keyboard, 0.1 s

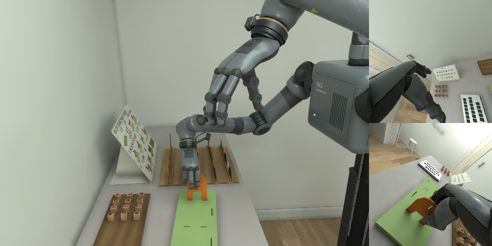R 10 601 971, -1 100 -6, 4 -6 -100, 24, tips 17 27 124, 25 68 125, 6 67 125, -13 38 63. L 89 168 524, 0 100 0, 86 0 52, 96, tips 17 13 122, 29 -106 123, 6 -107 125, -18 -107 121. Base. Camera 701, -2 34 94, 100 4 0

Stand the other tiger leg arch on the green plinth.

R> z3 ring 0 0 1
